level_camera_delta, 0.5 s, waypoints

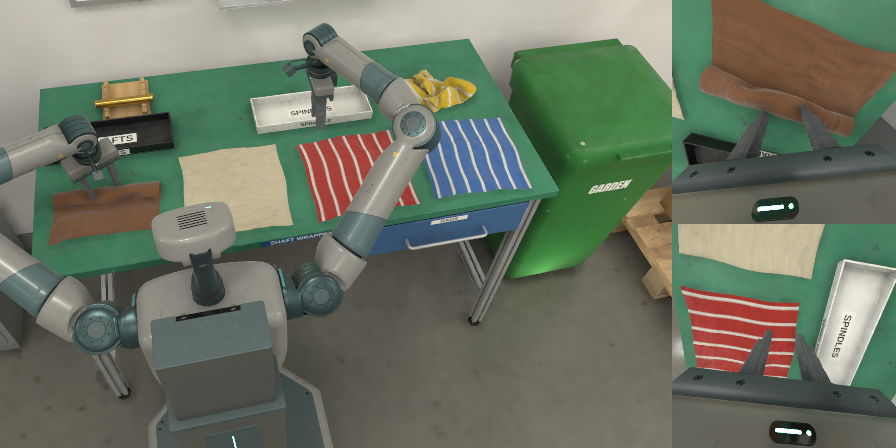R 8 1205 1278, 0 100 0, -24 0 97, 43. L -562 1298 1084, -6 98 21, -77 8 -63, 60. Base. Camera 2195, 4 80 60, 100 -5 0

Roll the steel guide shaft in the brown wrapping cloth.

R500500501 L505508479500500498500 B500500500
